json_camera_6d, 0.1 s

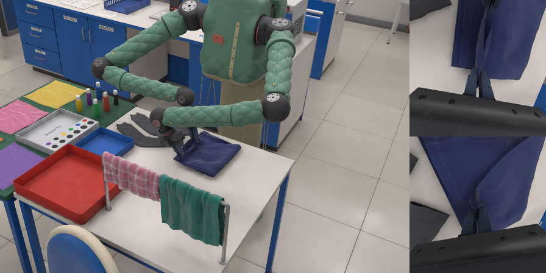R -45 17 2109, 21 96 20, 84 -7 -54, 7. L -109 78 2010, 41 76 50, 80 -3 -60, 7. Base. Camera 1242, 4 -83 -56
{"right": {"position": [-0.045, 0.017, 2.109], "rotation": [0.501, -0.284, 0.817, 0.838, -0.075, -0.540], "gripper": 0.007}, "left": {"position": [-0.109, 0.078, 2.010], "rotation": [0.446, -0.644, 0.621, 0.797, -0.030, -0.603], "gripper": 0.007}, "base": [0.000, 0.000, 0.000]}

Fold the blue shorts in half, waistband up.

{"right": {"position": [-0.047, 0.022, 2.114], "rotation": [0.498, -0.284, 0.820, 0.852, -0.015, -0.523], "gripper": 0.005}, "left": {"position": [-0.111, 0.084, 2.016], "rotation": [0.451, -0.638, 0.624, 0.819, 0.019, -0.573], "gripper": 0.006}, "base": [0.000, 0.000, 0.000]}
